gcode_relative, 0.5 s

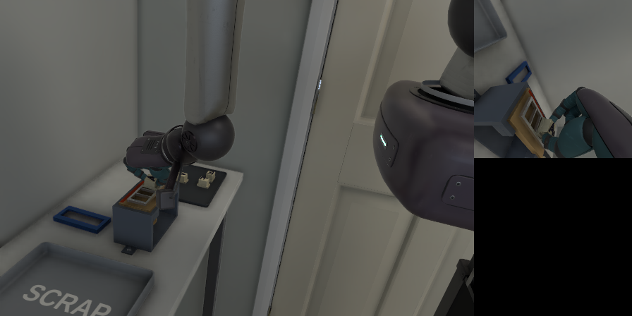R 524 -72 117, 15 -58 -80, 99 8 13, 8, tips 15 31 124, 15 64 125, 7 45 62, -10 43 56, -22 42 51. Base. Camera 223 472 465, 22 -88 -42, -95 -29 12

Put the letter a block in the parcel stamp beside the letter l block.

G91 G1 X2.8 Y-4.2 Z-5.0 A7.2 B6.0 C0.7 S0.0
